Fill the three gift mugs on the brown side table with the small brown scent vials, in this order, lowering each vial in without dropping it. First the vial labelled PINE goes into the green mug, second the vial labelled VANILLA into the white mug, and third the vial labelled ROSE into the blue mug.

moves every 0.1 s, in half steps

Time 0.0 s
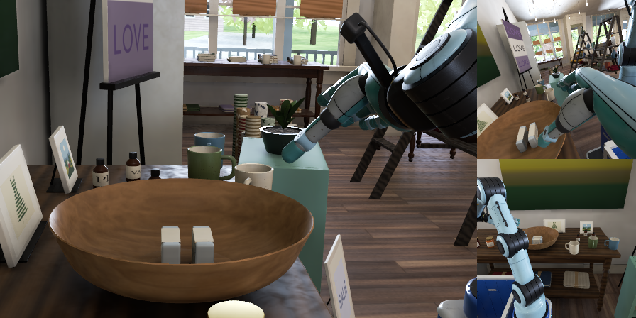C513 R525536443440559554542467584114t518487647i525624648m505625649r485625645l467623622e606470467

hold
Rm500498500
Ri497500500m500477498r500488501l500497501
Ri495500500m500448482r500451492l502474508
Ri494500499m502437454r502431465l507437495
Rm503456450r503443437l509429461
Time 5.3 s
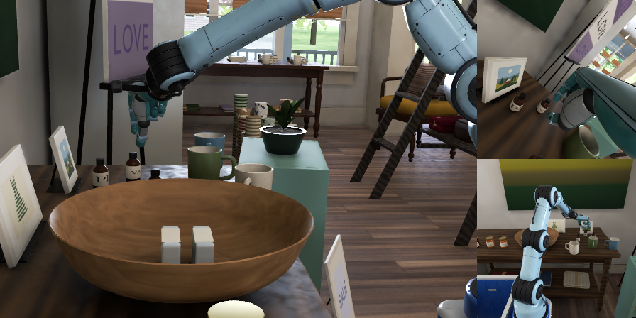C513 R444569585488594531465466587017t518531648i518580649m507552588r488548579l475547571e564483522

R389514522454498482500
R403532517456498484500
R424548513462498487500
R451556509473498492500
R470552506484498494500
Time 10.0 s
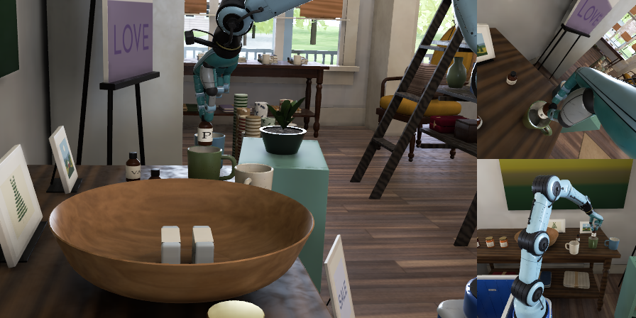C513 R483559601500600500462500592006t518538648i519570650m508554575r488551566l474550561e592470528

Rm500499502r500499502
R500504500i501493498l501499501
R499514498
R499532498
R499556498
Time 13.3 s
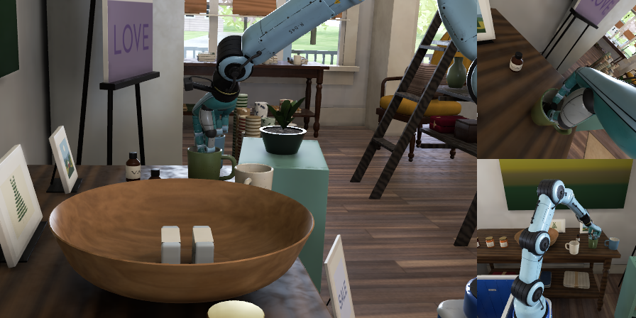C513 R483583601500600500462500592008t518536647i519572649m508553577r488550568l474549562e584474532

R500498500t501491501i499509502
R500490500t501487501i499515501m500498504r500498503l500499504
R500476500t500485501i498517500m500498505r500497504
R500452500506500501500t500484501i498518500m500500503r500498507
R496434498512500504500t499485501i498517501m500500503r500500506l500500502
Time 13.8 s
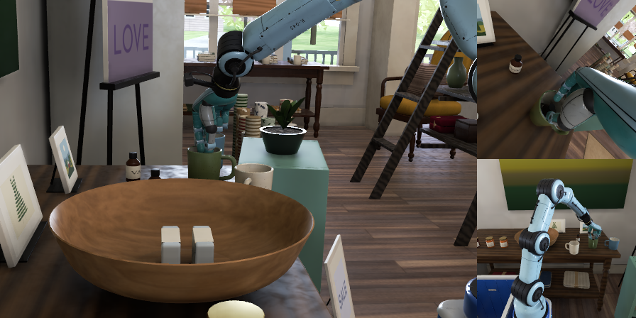C513 R483579601499600500462499592018t519530648i518581649m508551581r488548573l474548566e586473531

R476428492522500507500t500488501l500500502
R446430488531500513500t499502500i500499500m499500507r500500503l501499505
R414454483539500515500t500509500
R390480480543500517500i501494500
R376500477544500519500t500505500i501495500
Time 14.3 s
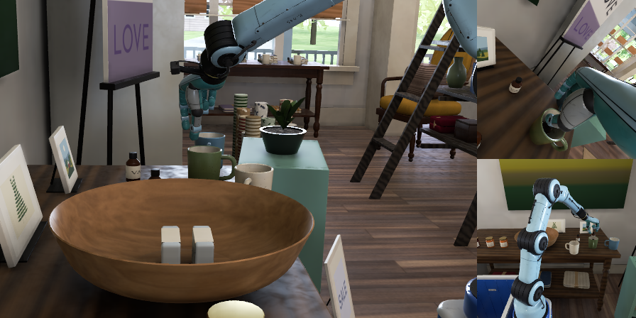C513 R471568600492598521463478590023t518528648i518587649m507551588r489548578l475547571e584473526

R372508478544500519500i500495500e403544488
R379510478541500518500t500503499i500496499
R390510480536498517500t501509498i501492498m500500497r500501497l500500498
R417508484529498514500t500499500i499500500m500501500r499500500l500499500
R443506490521498510500t500502500i500497500m500501500r499500500l500500499
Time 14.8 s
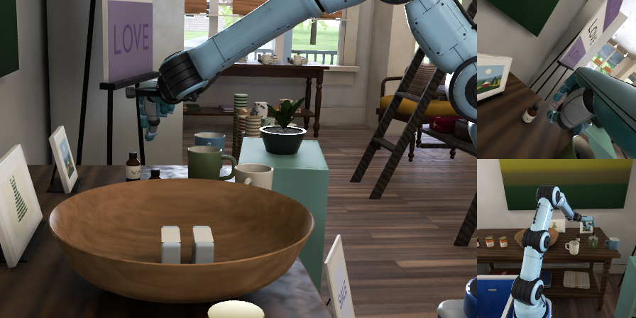C513 R448569597482587545466452581013t519535647i519579648m507552586r488548577l475546570e566483524

R468504495t500506499i501493499m500500497r500500498l500501497
Rt500499500i500501500m500500501r500500501l500500501
Rt499495501i499503501
R499500498501500502500l500500502
R500500500l501500500
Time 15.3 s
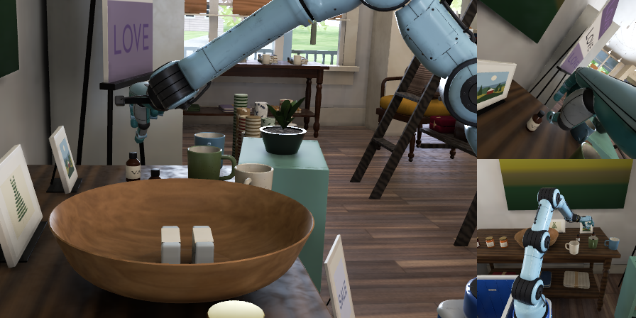C513 R444569596480584550467446578017t518532648i518581649m507552588r488548579l474546571e562485524

Rt500499500
hold
R500500500
hold
R499500503496500498500
R499502506493500497500
R496506512486500493500
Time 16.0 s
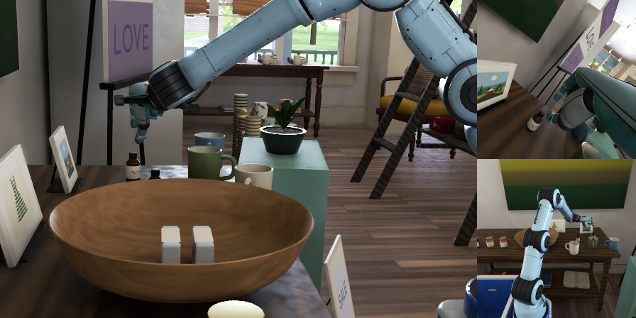C513 R444569597480585549467447578018t518531648i518581649m507552588r488548579l475546571e562485524

R494510516477500491500
R491514523469500487500
R489516527464500486500
R488518529461500485500
R487518531458500485500
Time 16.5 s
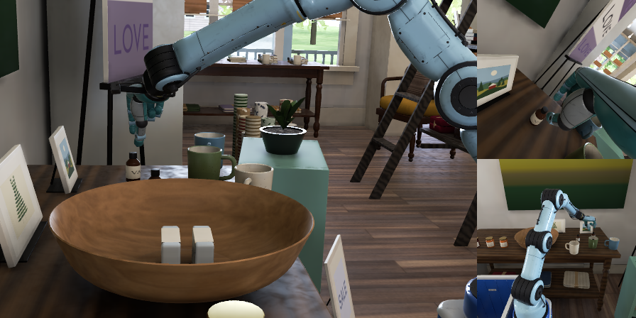C513 R442573600488594531464467587018t518531648i518581649m507552588r488548579l475546571e561487529

R487518528458500485500
R487518528460500484500
R488520522464498486500
R491520518471498488500
R495526513480498492500
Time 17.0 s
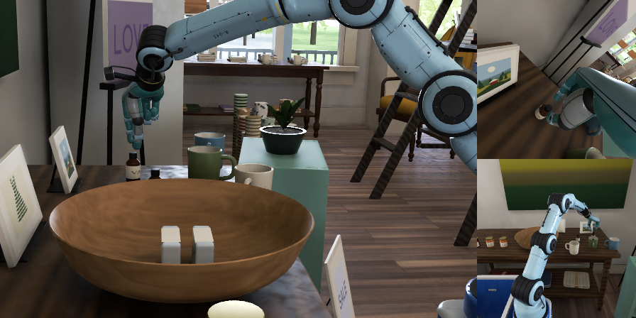C513 R440577604499600505462495592018t518531648i518581649m507552588r488548579l475546571e555494537

R496532512
R497536507494500499500
R499534503
R500522500
hold
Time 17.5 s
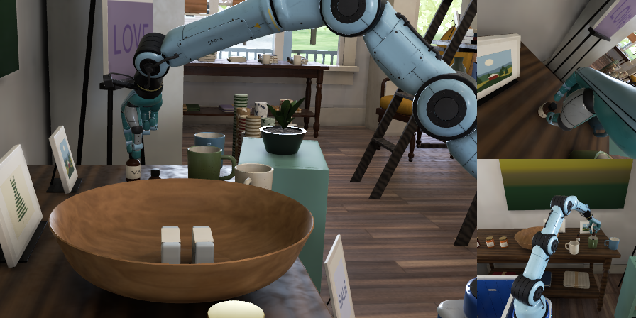C513 R440584605500600499462501592018t518531648i518581649m507552588r488548579l475546571e553497540

hold
hold
hold
Rt500504500i500496500
Rt500505500i500494500
Rt500505500i500494500
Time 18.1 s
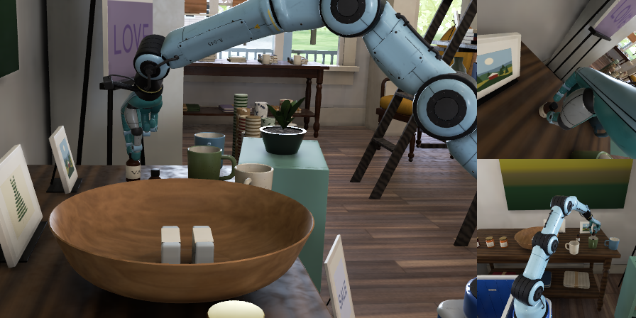C513 R440584605500600499462501592013t518534648i518578650m507552588r488548579l475546571e553497540

Rt500504500i500494500
Rt500504500i500494500
Rt500504500i501494500
Rt500504500i500498500
Rt500504499i501494498r500500499
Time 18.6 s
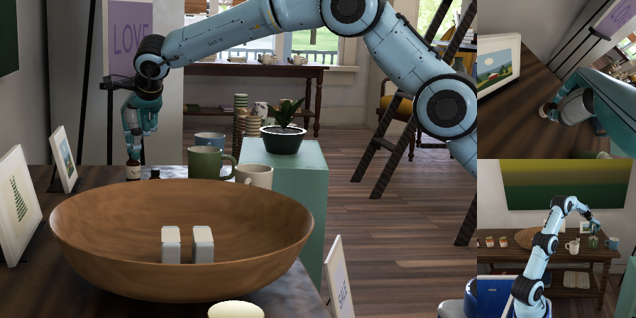C513 R440584605500600499462501592006t518538648i519572650m507552588r488548579l475546571e553497540

Rt501509497i502489496m500500497r500500497l500501497
Rt501513496i502485495m500500496r500500496l501500497
R502492499l501501497
R502480499t501514496m500500496r500500497l501501497
R512460492m500500496r500500497
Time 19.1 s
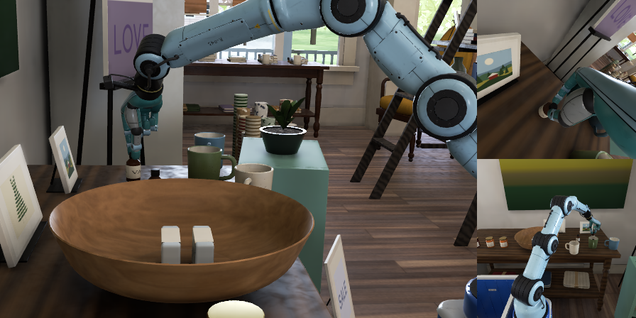C513 R440583605500600499462501592005t518538648i519570649m507552584r488548574l475547567e553496540

R529436483t502514496m500500496r500501497l500500497
R549414469m500500496r500501497l500500497
R566400458
R581400448m500500497r500501497l500501497
R592408440m500500497r500501497
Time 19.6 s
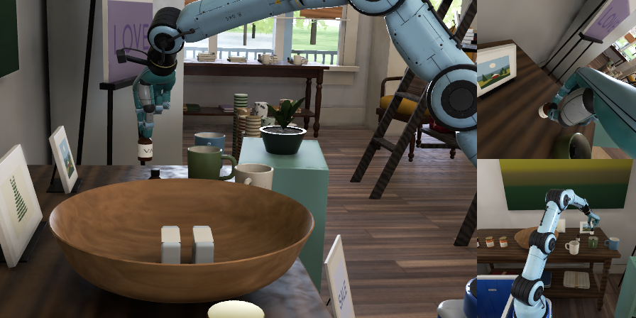C513 R449567599500600500462500592005t518539648i519570649m508553578r488549570l474548563e564485534

R604426432
R612448427m500501497r500501498l500501499
R620470424501500497500
R623488422
R625500421r499502499
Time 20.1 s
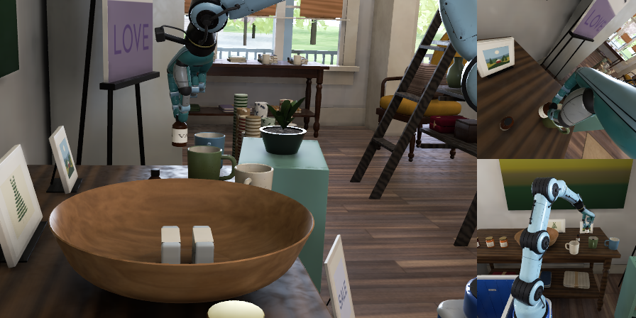C513 R472557585499600500461499592005t518539648i519570649m508554574r488550567l474550560e587471524

R625506421
R625508421
R625508421499500498500
R622506423
R615508430
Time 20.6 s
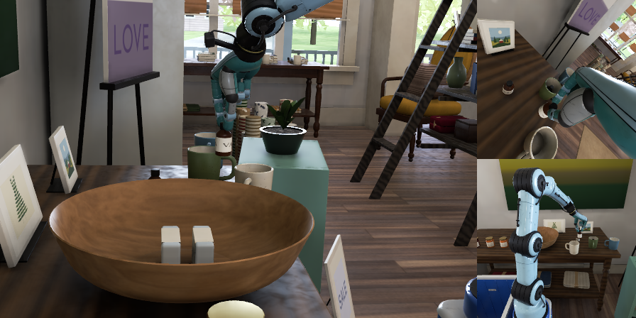C513 R497558569499600501462499592005t518539648i519570649m508554574r488551566l474550560e611462514

R595506441
R571504455
R544502473
R523502484
hold
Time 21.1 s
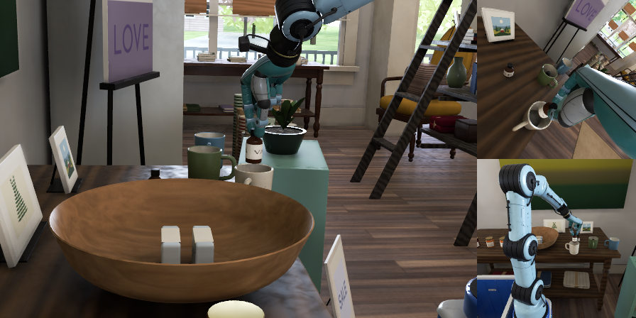C513 R511559561500600501462499592005t518539648i519570649m508554574r488551566l474550560e624460509

hold
R500500500
hold
hold
R500508500
R498522501
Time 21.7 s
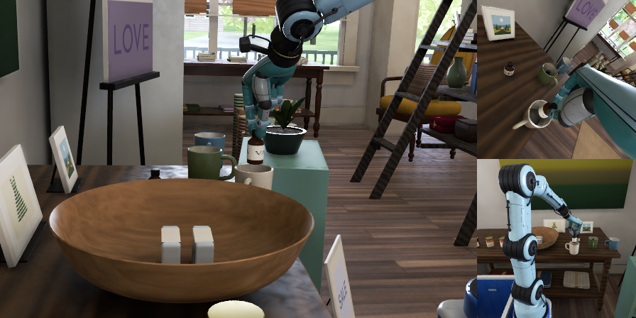C513 R511559560500600500462500592005t518539648i519570649m508554574r488551566l474550560e624460509

R498544501
R499566503
R498580501
R500586500
R500576500
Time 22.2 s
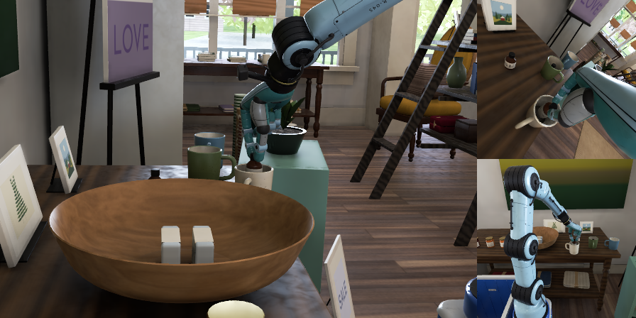C513 R511573561500600500461500592005t518539648i519570649m508554574r488551566l474550560e618461511

R502560499
R502542499
R500530500
R500524500
R500520500t503514496
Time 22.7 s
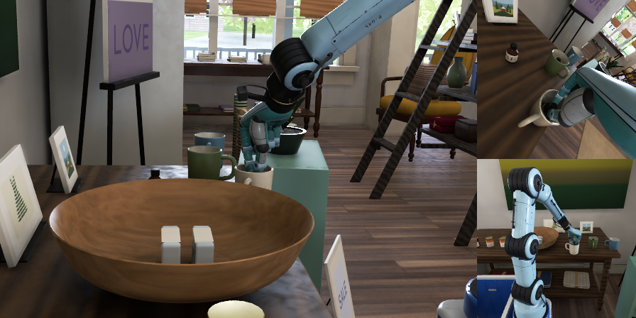C513 R511582561500600500462500592005t518539648i519570649m508554574r488551566l474550560e614463512

hold
R500506500
hold
hold
Rt501507498i501494498
Rt500499500i500499500
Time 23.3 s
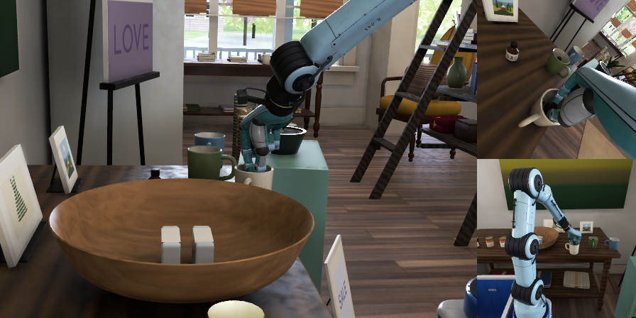C513 R511583561500600500461500592006t518539648i519571649m508554574r488551566l474550560e613463512

Ri500501500
Rt500499500
Ri500501500
Rt500499500
Rt500498500i499502500
Rt500497500i499503500
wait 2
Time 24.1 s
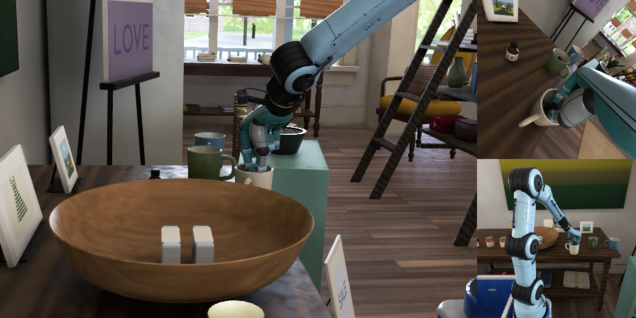C513 R511583561500600500461500592008t518537648i519571649m508554574r488551566l474550560e613463512

Rt500496500i499504500
hold
Rt501496500i499505500
R500502500t501496501i499506501
Rt501495501
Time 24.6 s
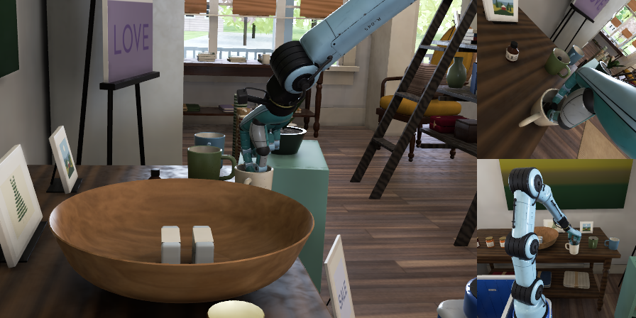C513 R511583561500600500461500592008t518536647i519571648m508554574r488551566l474550560e613463512

Rt500497501m500498514r500496512l501497510
R500500500t500500501i500501500m500500506r500499506l500499505
R500492500t500500501m500501500r500501500l500501500
R500480500t500499500m500500496r500501496l500501496
R500454500504500502500t500499499m500500497r500501497l500501498
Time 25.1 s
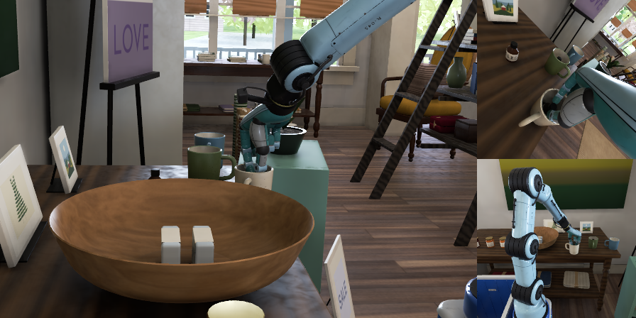C513 R511582561500600500462500592009t518536648i519572648m508553579r488550570l474549563e613463512

R496432498508500504500t500499499i500501500m500500498r500501498l500501498
R476422497517500508500t500496500i499506500m499500500r500499500l501499501
R451428495524500510500t500496501i499507501m500500502r500497504l500499502
R418452493529500512500i499507501m500497505r500499504l501497504
R392476490531500513500t500498500m500498506r500500505l501498504
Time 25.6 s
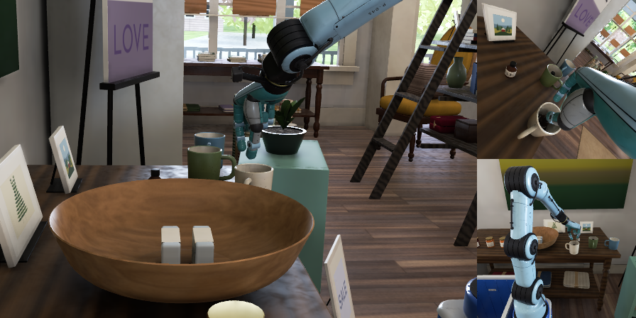C513 R504568561495599511462488592016t518532648i518579649m508552580r488548572l474548565e616462510

R376496492532500512500t500499500m500499505r500501504l501500502
R369504492533500514500r500500502l501500502
R369508492533500514500m500500503r500500502l500500502
R371510491533500516500r500500502
R379508492530500516500m500501502r500500502l500500502
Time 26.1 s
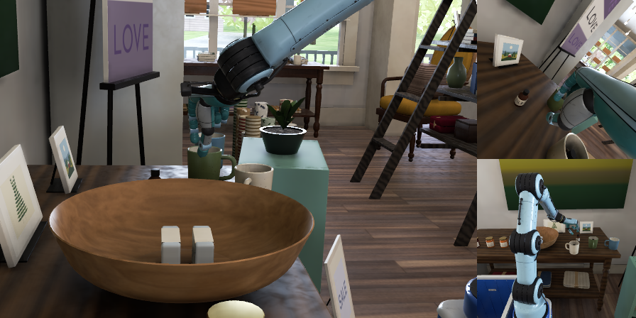C513 R479568560487594533464465586017t518531648i518581649m508550586r488549577l474546569e594468510

R393508492528500513500m500501502r500499501l501500502
R419506494521498510500r500499501
R445506496514498507500m499501501
R467502498509498506500
hold
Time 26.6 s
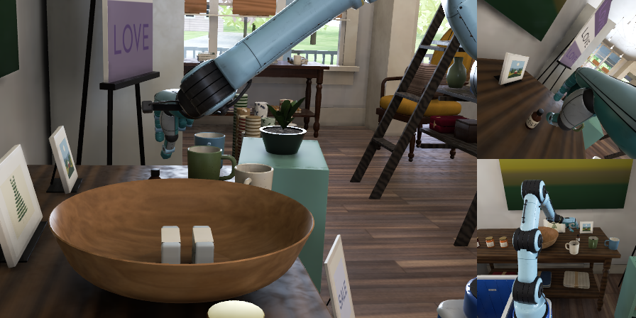C513 R462569559481587545466451580018t518531648i518581649m507552588r488548578l475546571e579475508

hold
R500500500
hold
hold
R499502503496500498500
R497504507491500497500
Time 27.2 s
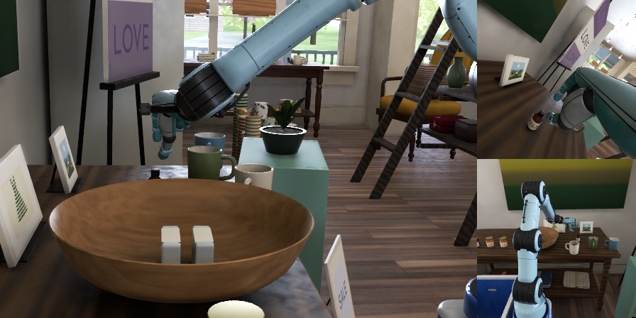C513 R462569559481587546467450580018t518531648i518581649m507552588r488548578l475546571e578475508

R495508513483500492500
R492514520473500489500
R489518527466500485500
R488522532460500484500
R486524533457500483500
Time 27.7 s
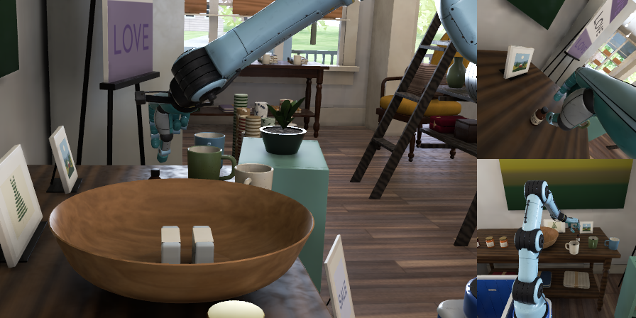C513 R460572563488595530464468588018t518531648i518581649m507552588r488548578l475546571e577475512

R486524533454500482500
R488524529458500485500
R490522524464500486500
R492528517474500491500
R495534513
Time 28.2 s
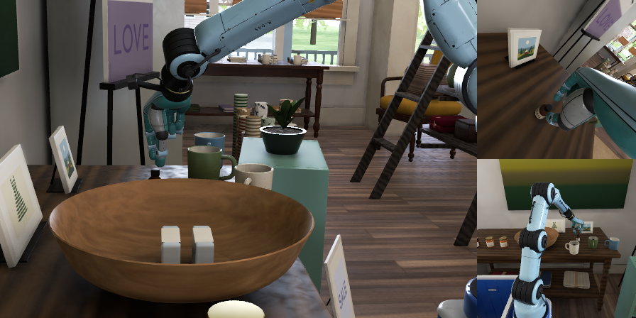C513 R459578567499600503462497592018t518531648i518581649m507552588r488548578l475546571e573478519

R496540508493498497500
R499536506
R501526502
hold
hold
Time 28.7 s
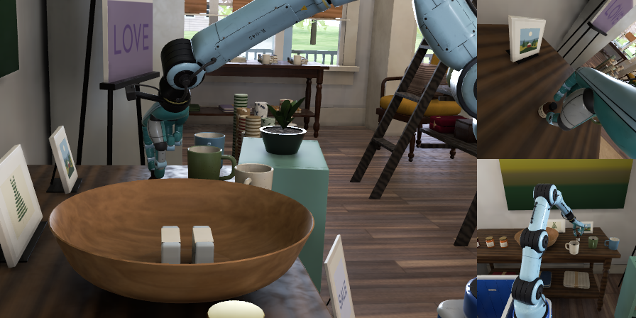C513 R458584568500600500461500592018t518531648i518581649m507552588r488548578l475546571e570480521

hold
hold
Rt500504500i500496500
Rt500505500i500495500
Rt500505500i500494500
Rt500504500i500494500
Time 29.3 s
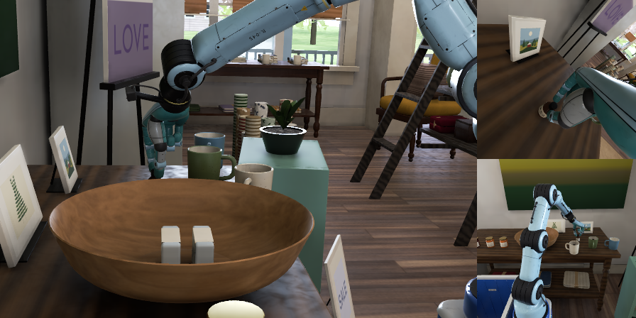C513 R458584568500600500461500592010t518536648i518575650m507552588r488548578l475546571e570479521

Rt500504500i501494500
Rt500504500i501494500
Rt499504500
Rt500503499i500495498
Rt501508497i501491496m500500497r500500497l500500498
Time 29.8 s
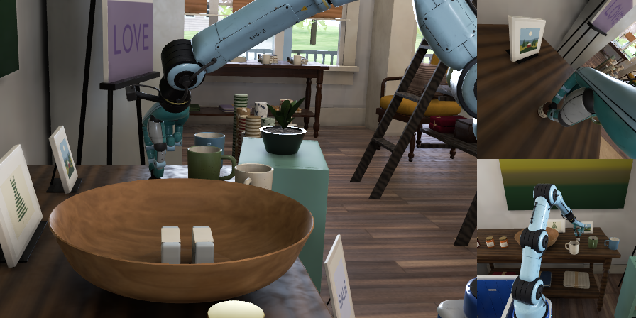C513 R458584568500600500461500592006t518538648i519571649m507552588r488548578l475546571e570479521

Rt502513496i502486495m500500496l501500497
R500492500t502514496i502488496r500500496
R501482502m500500496r500500497l501501497
R503462512500502500500m500500496r500500497l501501497
R510442529r500500497l500501497
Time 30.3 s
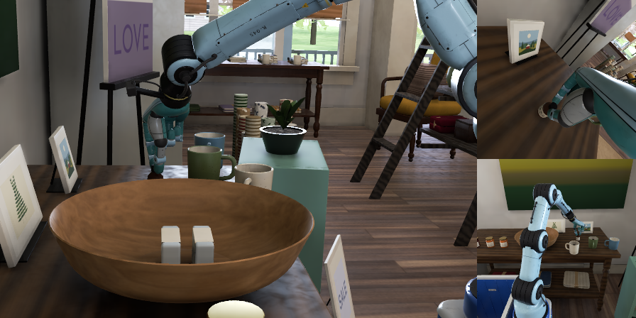C513 R459581569500600500462500592005t518539648i519570649m507553582r488548573l475547566e571479521

R517420551500504500500m500500496r500501497l500500497
R524404568500506500500r500501497l500500497
R528400585500506500500m500500497r500501497l500501497
R533406596500506500500m500500497r500501497
R538424610500506500500
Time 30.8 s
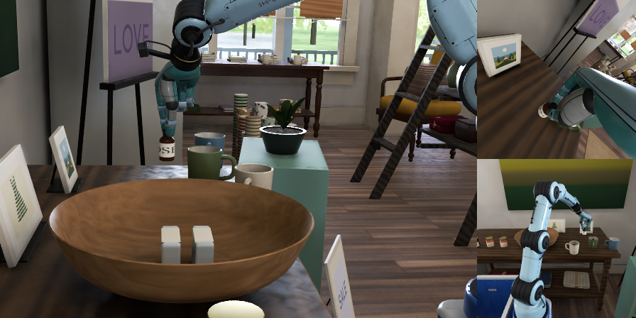C513 R464563584500600500465500594005t518539648i519570649m507553577r489549568l474549562e577475524

R542442619500508500500m500501497r499501498l500501499
R544466627500508500500
R545486631
R546498633502506499500r500502499
R546502633502506499500
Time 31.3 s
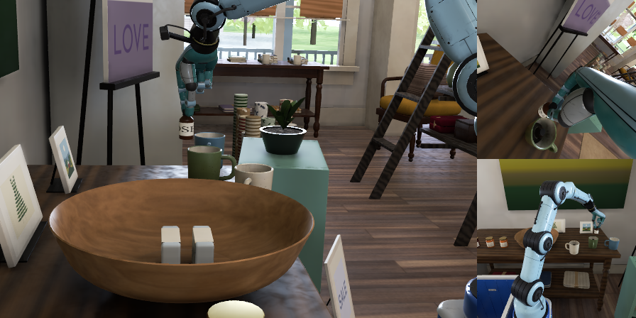C513 R472557610500600499469501595005t518539648i519570649m507554575r488551566l474549561e580476533

R546504633502508499500
R546504633501508502500
R544506630
R543506621501506502500
R535504599
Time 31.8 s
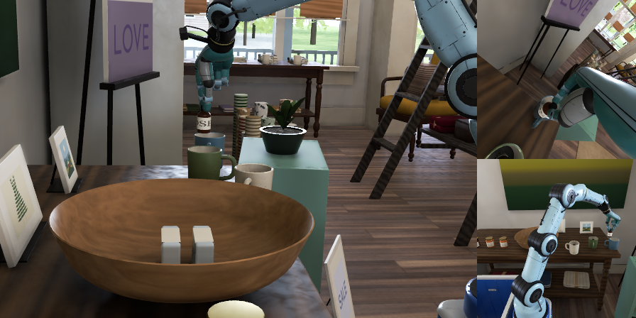C513 R481559636500600499474501596005t518539648i519570649m507554575r488552566l474549561e580479545

R526504574502504499500
R516500545
R508500523
hold
hold
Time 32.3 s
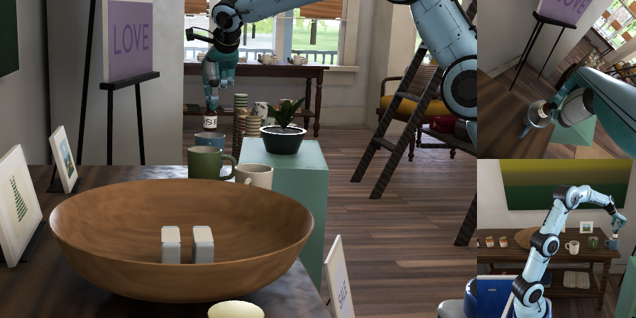C513 R484559644500600500475501597005t518539648i519570649m507554575r488552566l474549561e580481550

hold
hold
R500510500
R498522501501500502500
R498546501
R497564499
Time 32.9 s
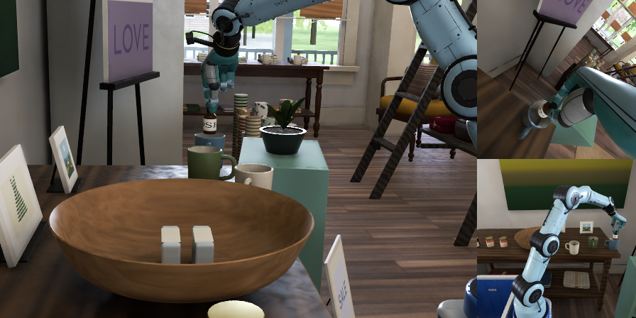C513 R484562644500600500475500597005t518539648i519570649m507554575r488552566l474549561e579482550

R499582498
R499588498
R500576500
R500558500
R500542500
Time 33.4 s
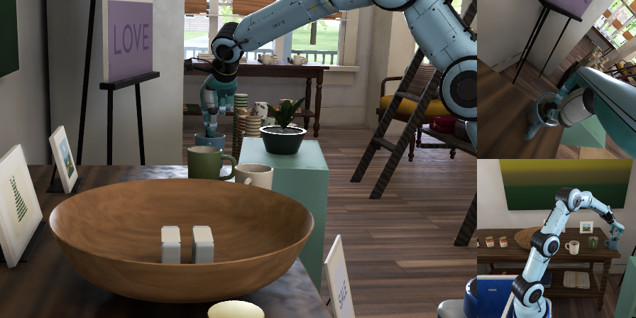C513 R483577644500600500475500597005t518539648i519570649m507554575r488552566l474549561e576485552

R500530500
R500524500
R500522500
hold
hold
